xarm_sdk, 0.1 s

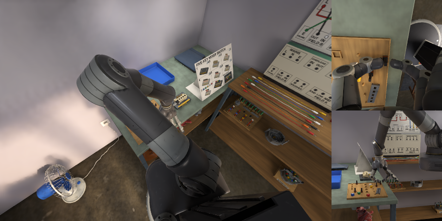R 444 -19 27, -7 -3 -100, -94 -34 8, 13, tips 0 -19 158, 30 122 159, 0 17 160, -30 121 160. Camera 20 134 830, 54 -18 -82, -31 -95 0
arm.set_servo_cartesian([444.5, -19.4, 27.3, 175.6, 0.0, -70.1])
arm.set_gripper_position(74)
arm.move_thumb(0.0, -19.4, 158.3)
arm.move_index(30.3, 122.1, 159.3)
arm.move_middle(0.0, 17.2, 159.9)
arm.move_ring(-30.3, 121.2, 160.1)

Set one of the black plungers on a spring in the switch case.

arm.set_servo_cartesian([444.7, -19.6, 27.7, 175.5, 0.0, -70.1])
arm.set_gripper_position(21)
arm.move_thumb(0.0, -14.4, 157.3)
arm.move_index(30.3, 125.1, 156.3)
arm.move_middle(0.0, 12.2, 159.9)
arm.move_ring(-30.3, 124.1, 156.9)
